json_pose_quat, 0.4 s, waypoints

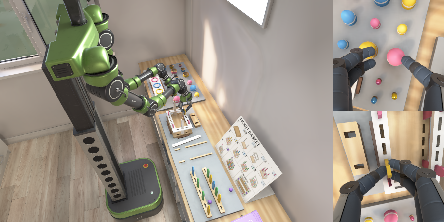R 532 113 895, -15 -14 -98, -99 4 14, 1, tips 0 -10 145, 12 8 146, -12 8 146. L 530 367 904, 45 18 -88, 16 -98 -12, 43, tips 0 31 145, 12 -30 146, -12 -29 146. Base. Camera 178 -983 2070, 13 69 -71, 96 -26 -7
{"right": {"position": [0.532, 0.113, 0.895], "rotation": [0.100, 0.694, -0.713, -0.002], "gripper": 0.001, "thumb": [0.000, -0.010, 0.145], "index": [0.012, 0.008, 0.146], "middle": [-0.012, 0.008, 0.146]}, "left": {"position": [0.530, 0.367, 0.904], "rotation": [0.079, -0.966, -0.062, -0.237], "gripper": 0.043, "thumb": [0.000, 0.031, 0.145], "index": [0.012, -0.030, 0.146], "middle": [-0.012, -0.029, 0.146]}, "base": [0.000, 0.000, 0.000]}

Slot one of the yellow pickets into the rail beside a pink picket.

{"right": {"position": [0.531, 0.112, 0.874], "rotation": [0.099, 0.694, -0.713, -0.003], "gripper": 0.000, "thumb": [0.000, 0.000, 0.142], "index": [0.012, 0.000, 0.143], "middle": [-0.012, -0.001, 0.142]}, "left": {"rotation": [0.080, -0.966, -0.062, -0.237], "gripper": 0.044}}
